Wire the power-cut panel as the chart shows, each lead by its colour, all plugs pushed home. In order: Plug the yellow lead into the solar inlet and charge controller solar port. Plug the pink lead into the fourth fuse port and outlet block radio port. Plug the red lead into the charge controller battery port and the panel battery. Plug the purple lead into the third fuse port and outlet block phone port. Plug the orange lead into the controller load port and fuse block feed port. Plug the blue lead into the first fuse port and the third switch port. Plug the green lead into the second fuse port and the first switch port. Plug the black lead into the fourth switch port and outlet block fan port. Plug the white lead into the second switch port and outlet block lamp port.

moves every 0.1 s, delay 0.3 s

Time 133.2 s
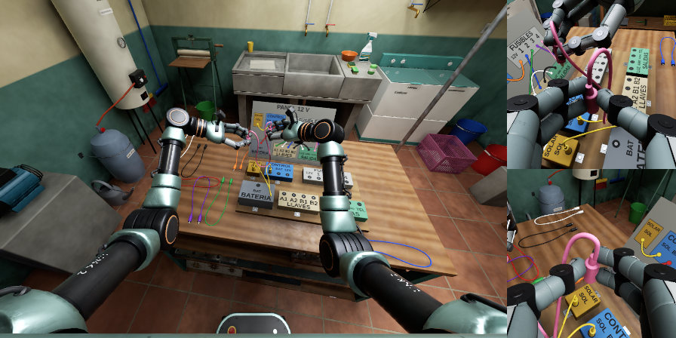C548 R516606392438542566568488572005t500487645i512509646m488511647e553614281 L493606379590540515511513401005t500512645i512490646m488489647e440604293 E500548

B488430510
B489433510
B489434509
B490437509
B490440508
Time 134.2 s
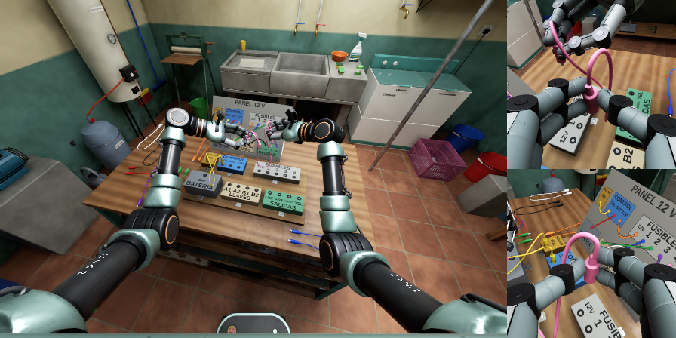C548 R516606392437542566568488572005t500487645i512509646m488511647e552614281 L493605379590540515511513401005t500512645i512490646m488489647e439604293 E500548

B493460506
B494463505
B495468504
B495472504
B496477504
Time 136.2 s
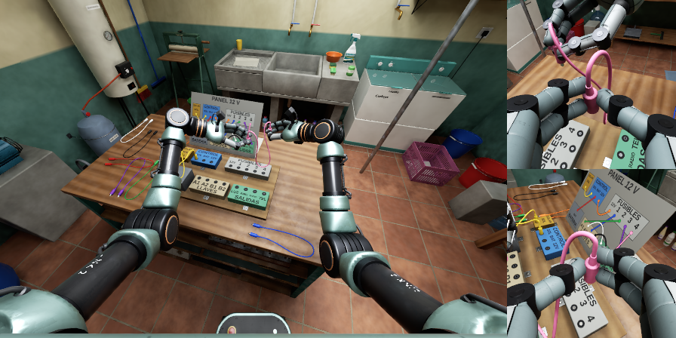C548 R515607393438542566568488572005t500487645i512509646m488511647e552615281 L493606379590540515511513401005t500512645i512490646m488489647e439604293 E500548

R496551500 L500532497
R497553497 L500532496
R499550497500501500500 L500531495
R500541496 L499525496
R501527497500501499500 L499517496
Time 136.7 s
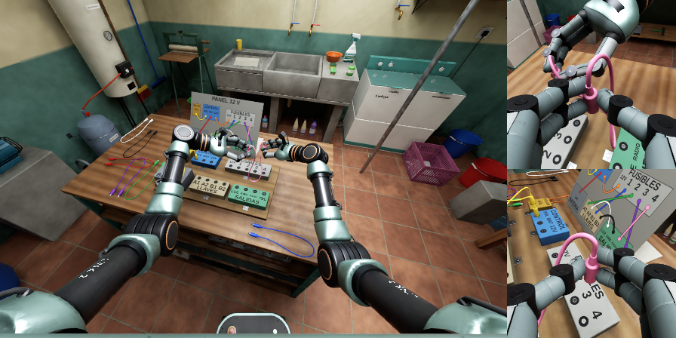C548 R512636395436541565567488573005t500487645i512509646m488511647e551618276 L493625379591540515511513401005t500512645i512490646m488489647e439607290 E500548

R501513498500501499500 L500508497
R501503498
hold
hold
hold
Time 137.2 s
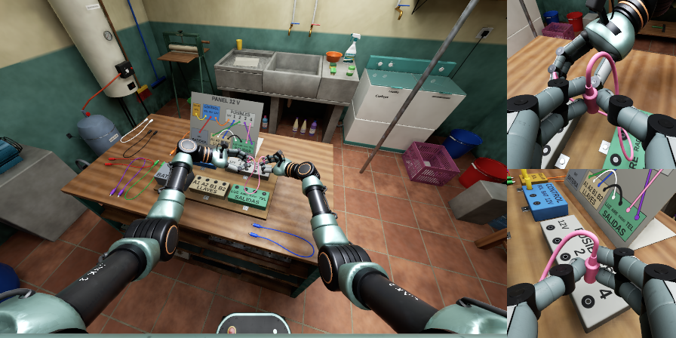C548 R512652394438542566568487572005t500487645i512509646m488511647e552619275 L493635378591540515511513401005t500512645i512490646m488489647e439609289 E500548

hold
hold
R500498499 L501498498
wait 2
L500499499
hold
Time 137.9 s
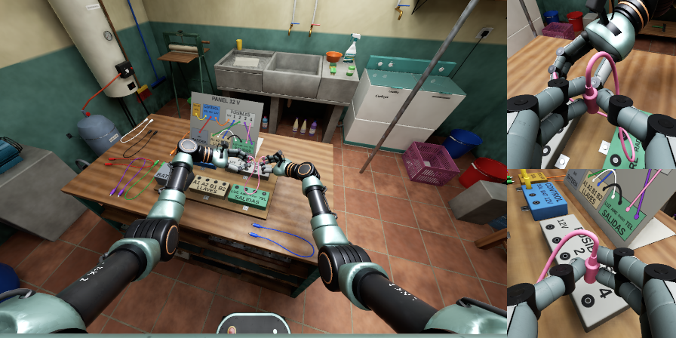C548 R512652394438542566568488572005t500487645i512509646m488511647e551619276 L493635378590540515511513401005t500512645i512490646m488489647e439609289 E500548

R501502499
R501507498499500499500
R501513498499500498500
R501518498499500498500
R501518498499500499500
R501514498499500499500
R500508499
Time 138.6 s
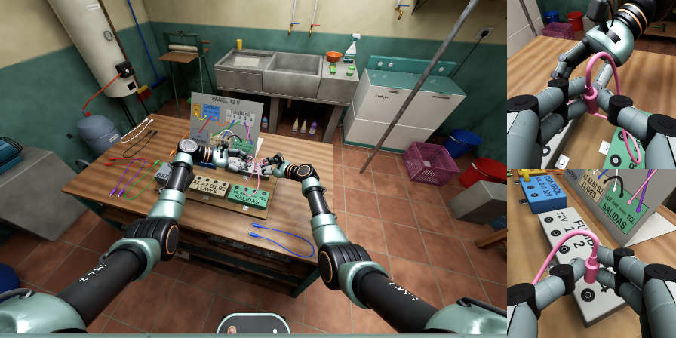C548 R512656394438544566568487572005t500487645i512509646m488511647e552618276 L493635378590540515511513401005t500512645i512490646m488489647e439609289 E500548

hold
hold
hold
hold
hold
R500499498
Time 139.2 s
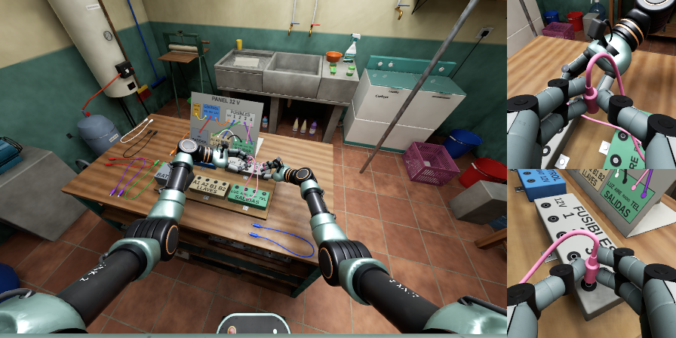C548 R512662394439545565568487573005t500487645i512509646m488511647e552617278 L493635378590540515511513401005t500512645i512490646m488489647e439609289 E500548

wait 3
R500500498
R500502498
R500504498
R500504499
R500505498
R500506498
R500508497
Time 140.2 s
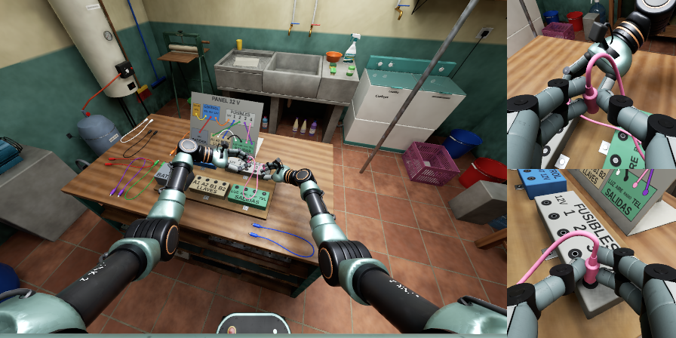C548 R512663394439545565568487572005t500488645i512509646m488511647e552617278 L493635378590540515511513401005t500512645i512490646m488489647e439609289 E500548

R501509497
R501510497
R500512497
R500514497498500499500
R500512497
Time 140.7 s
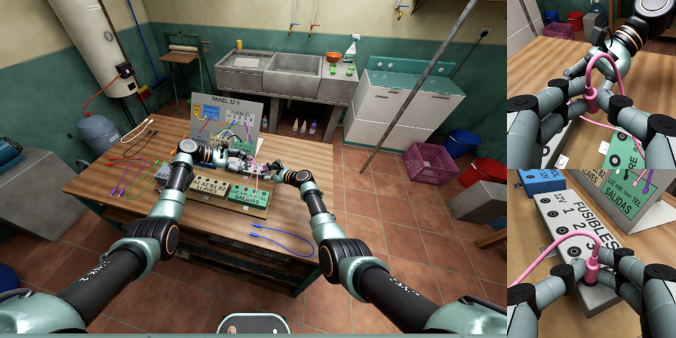C548 R513665394439544566568487572005t500488645i512509646m488511646e552616280 L493635378590540515511513401005t500512645i512490646m488489647e439609290 E500548

R501511496
hold
hold
R501505497499500500500t500517492 L502502503500499500500
R500500498t500510495i500493496m500492496 L504505505500499499500
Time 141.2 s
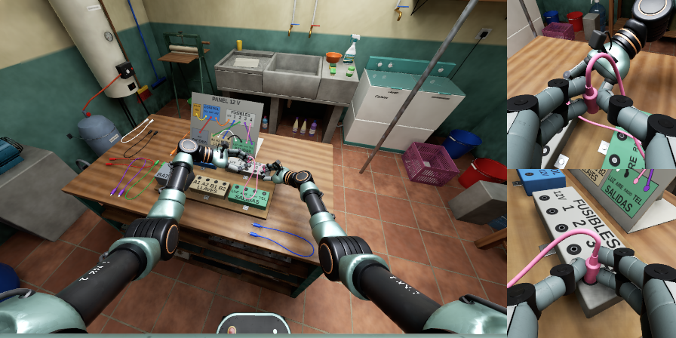C548 R512666395439544566568487572005t500488645i512509646m488511646e552616281 L493635378590540515511513401005t500512645i512490646m488489647e439608290 E500548

R500499498500500500500t500499499i500504499m500502499 L507507506500499499500
R500499498t500492500i500510500m500508500 L508508506500499499500
Rt500491501i500511501m500509501 L508509504501499499500
R502497497t500491501i500511501m500509501 L507510503501498499500
R510488490t500496501i500505501m500504501 L508510502
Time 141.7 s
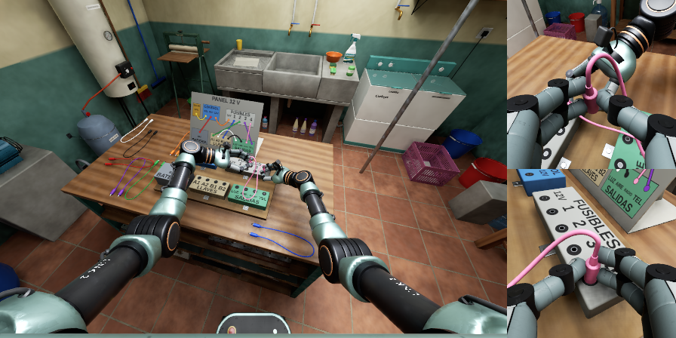C548 R512666394439544566568487572010t500486644i512512646m488513646e552616279 L495638380591539516512513402005t500512645i512490646m488489647e441606291 E500548

R518479482i500501500m500501500 L508510500500498500500
R521466478501499501500 L507511497
R520454477t500501500 L506511496
R524451480499501500500 L505511495500499501500
R530456484498504500500t500498500i500502500m500502500 L504511494
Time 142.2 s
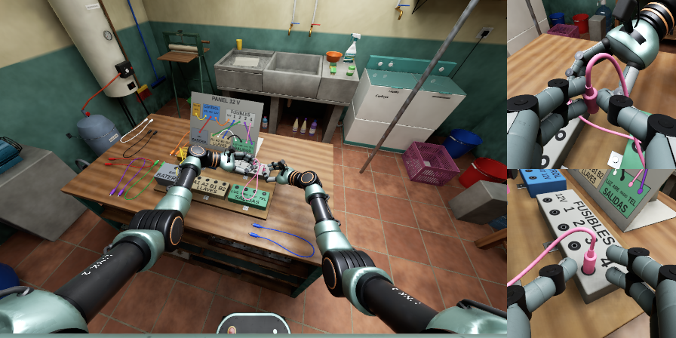C548 R517660389439544566568487572026t500478646i512521647m488521647e554620273 L499643382591537519515513402005t500512645i512490646m488489647e442604292 E500548

R540465482498506500500t500496500i500503500m500504500 L503511491
R549476476498508501500 L502509488500499500500
R552483469497508501500i500502500 L501507486
R550483463496508500500m500501500 L500505484500499501500
R541482456496506500500 L499502484
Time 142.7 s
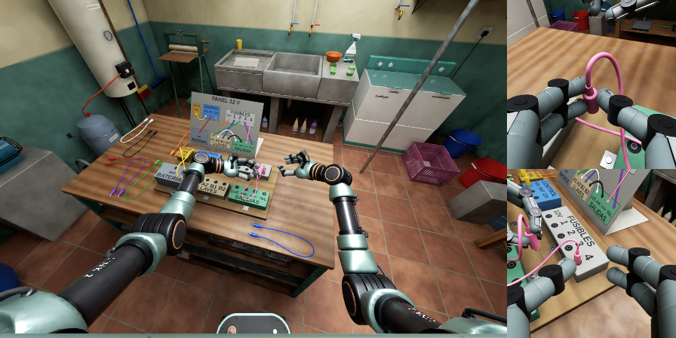C548 R534639379443546568572488568029t500476646i512522647m488522647e564626261 L501650379590538520516513402005t500512645i512490646m488489647e444606291 E500548

R531481450495504500500 L497502484
R517481445494500500500 L496500485
R504483444493498500500 L496499485
R497487452493497500500 L497499487500499500500
R493491464494497501500 L497499490
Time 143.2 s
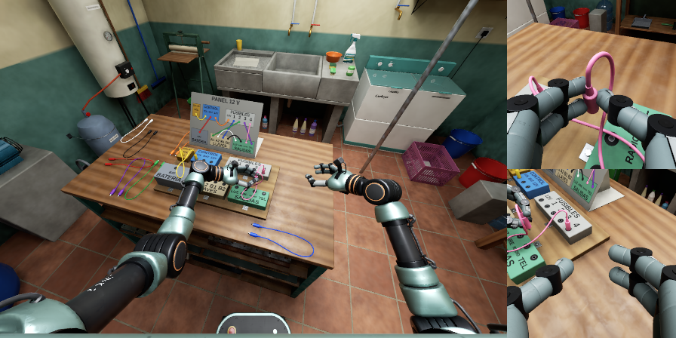C548 R556630356451551570580494560032t500475646i512524647m488524647e593623242 L500653372590539521517513402005t500512645i512490646m488489647e444615282 E500548

R494496480 L498499495500500500500
R497499493499499500500
hold
R500499500500499500500
L499498498
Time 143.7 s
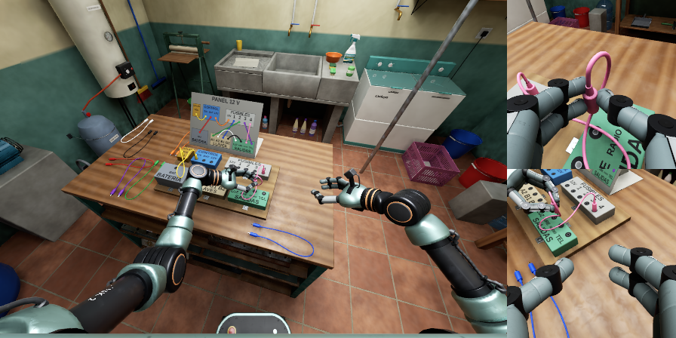C548 R555625338448557564577500563032t500475646i512524647m488524647e614609229 L499652368589540522518514402005t500512645i512490646m488489647e443619276 E500548

R500498498
hold
hold
hold
hold
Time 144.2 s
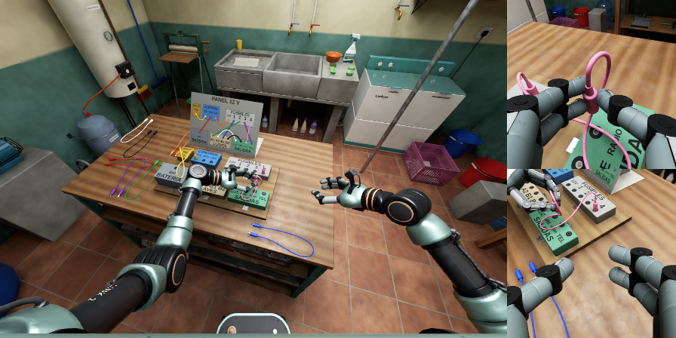C548 R555625338448557563577500564032t500475646i512524647m488524647e615608229 L499652368589540521517513402005t500512645i512490646m488489647e443619276 E500548

R499499500 L498500500
hold
R499499499 L499499499
hold
hold
L498504499500500501500
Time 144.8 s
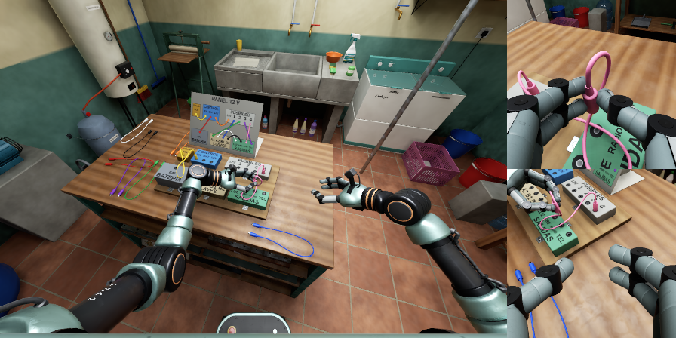C548 R555625338448557563577500564032t500475646i512524647m488524647e614609229 L499653368589540521517513402005t500512645i512490646m488489647e443619276 E500548

L497509498500501503500
L496514498500501504500
L496517499500501503500
L496515499500500502500
L497510499
L499505498
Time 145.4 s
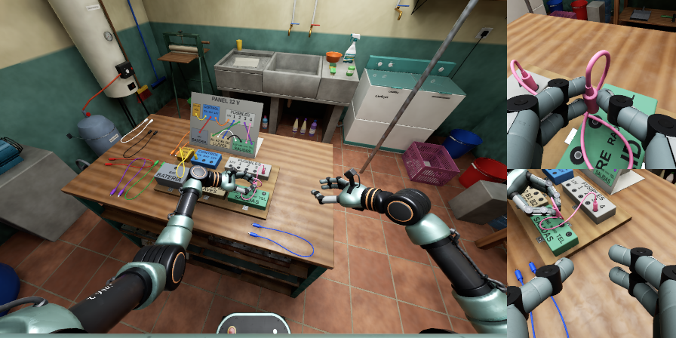C548 R555625338448557563577500564032t500475646i512524647m488524647e614609229 L498658368588543520516514402005t500512645i512490646m488489647e443619277 E500548

R499499498 L499501499
hold
L499499499
hold
L500501499
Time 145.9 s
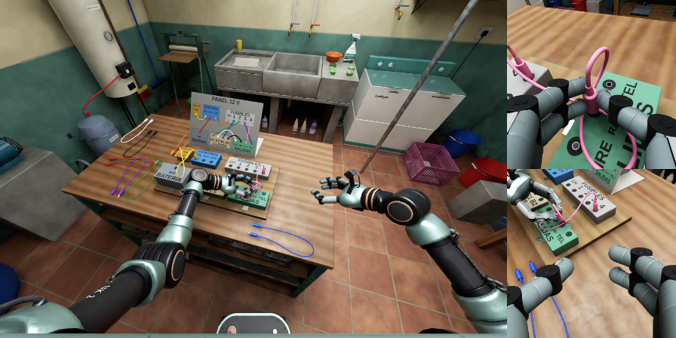C548 R555625338448557563577500564032t500475646i512524647m488524647e614609229 L497662368587544520516514402005t500512645i512490646m488489647e443618278 E500548

L500503499
L499504499
L499503499501500501500
hold
L499499499500500500500
L499499499
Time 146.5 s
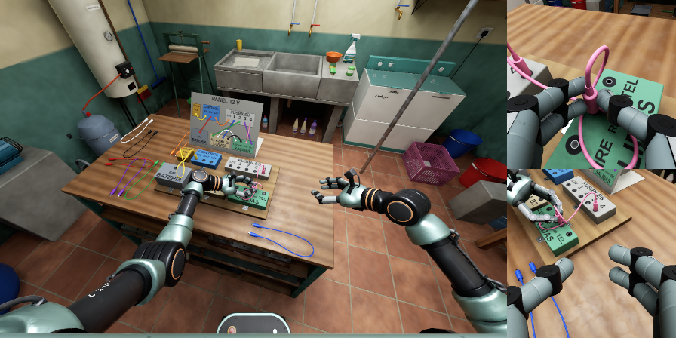C548 R555625338448557563577500564032t500475646i512524647m488524647e614609229 L497663368587544520516514402005t500512645i512490646m488489647e443618278 E500548

hold
hold
hold
hold
L499498499
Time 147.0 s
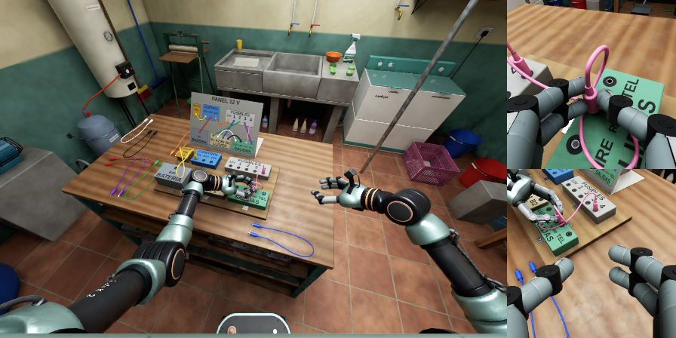C548 R555625338448557563577500564032t500475646i512524647m488524647e614609229 L497663368587545521516514402005t500512645i512490646m488489647e443618278 E500548

L500498499
L504498498
L508498497
L511498496
L512499495
L512499495
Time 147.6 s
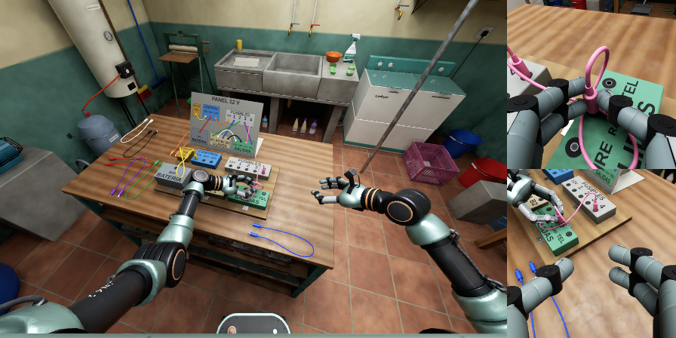C548 R555625338448558563577500564032t500475646i512524647m488524647e614609229 L499663367587545521516515402005t500512645i512490646m488489647e443618278 E500548

L510499496
L507499497
L502498498
L499492499
L498485499
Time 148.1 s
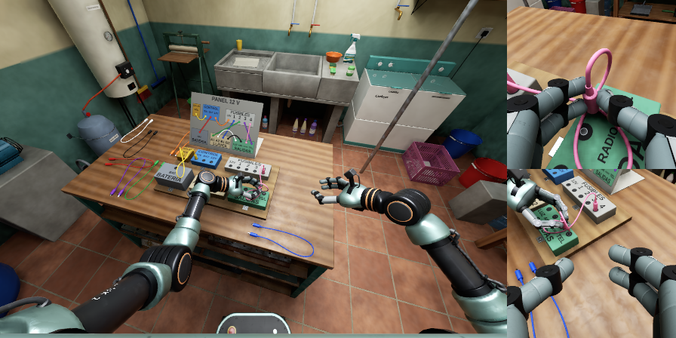C548 R555625338448558563577500564032t500475646i512524647m488524647e614609229 L505663366587545521516515402005t500512645i512490646m488489647e447619276 E500548

L493480500
L487478502
L484480503
L486484503
L491491501
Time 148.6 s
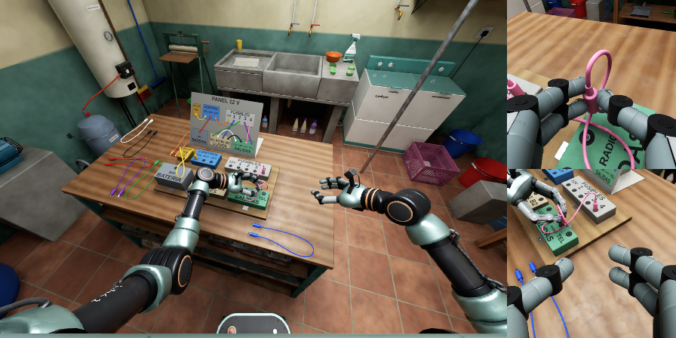C548 R555625338448557563577500564032t500475646i512524647m488524647e614609229 L502656366587545521516515402005t500512645i512490646m488489647e446619275 E500548

hold
hold
hold
L500505497
L500511496
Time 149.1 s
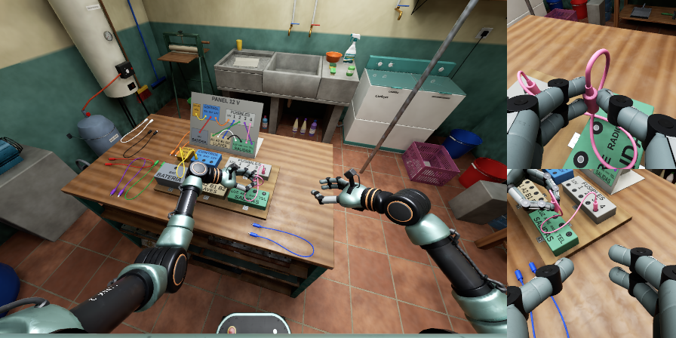C548 R555625338448558563577500564032t500475646i512524647m488524647e614609229 L499652367587545521516514402005t500512645i512490646m488489647e444619276 E500548

L500517496
L500519496
L499516497
L499511498
L499505499501500501500
